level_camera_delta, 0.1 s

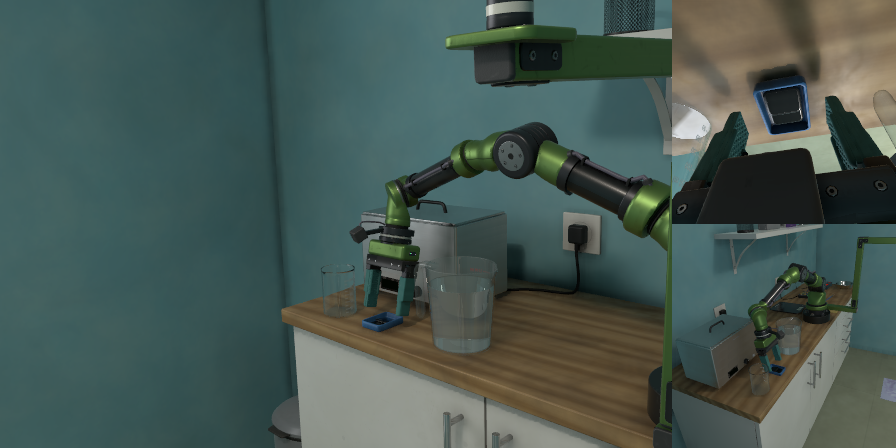R 77 389 1175, -18 97 -16, 66 0 -75, 76. Camera 427, -1 19 98, 100 5 0

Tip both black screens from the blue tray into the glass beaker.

R501517500500500500500
